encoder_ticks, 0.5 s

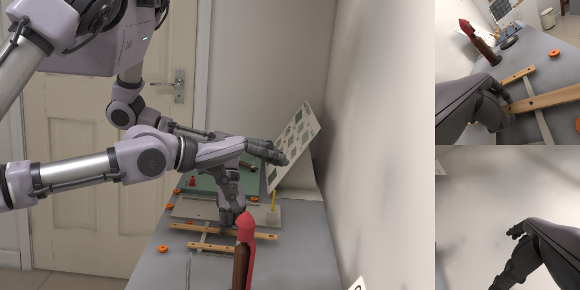R joints -35 30 140 -161 20 168, 351 -149 346, 70 8 -71, 60 48 64, 96, tips 15 -12 123, 26 105 124, 5 106 125, -16 106 122, -40 102 103. L joints -19 16 99 54 -72 -82, 269 256 26, -1 -1 -100, -25 97 -1, 6, tips 14 -32 124, 22 -61 125, 5 -44 66, -12 -41 58, -27 -38 54. Torso joints 579. Base. Camera 354 -989 690, -9 95 -31, 99 11 6
1645,2387,3645,213,2280,3963,96,15,-12,123,26,105,124,5,106,125,-16,106,122,-40,102,103,1837,2235,3178,2659,1224,1116,6,14,-32,124,22,-61,125,5,-44,66,-12,-41,58,-27,-38,54,579,0,0,2048

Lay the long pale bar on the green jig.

1646,2390,3646,209,2282,3969,96,15,-12,123,26,105,124,5,106,125,-16,106,122,-40,102,103,1557,2383,3378,2600,1589,1558,0,19,-51,117,20,-43,117,5,-45,62,-12,-42,56,-27,-39,51,579,0,0,2048
